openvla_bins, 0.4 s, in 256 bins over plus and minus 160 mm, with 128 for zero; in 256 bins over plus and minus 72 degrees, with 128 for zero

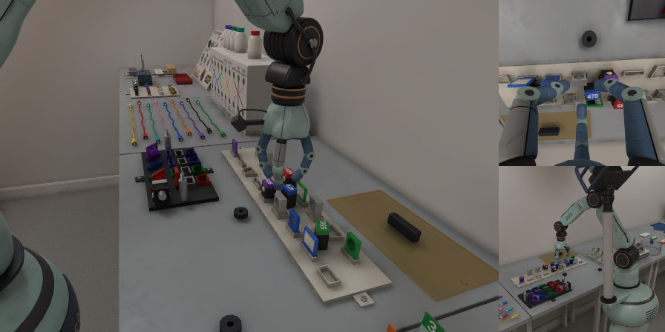R 63 20 652, -3 90 43, 24 -41 88, 44, tips 0 -30 147, 26 15 146, -26 15 147. Base. Camera 393, 3 -90 -43

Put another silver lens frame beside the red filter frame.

134 137 131 128 128 129 78 128 128 128 128 128 128 128 128 128 128 128 128
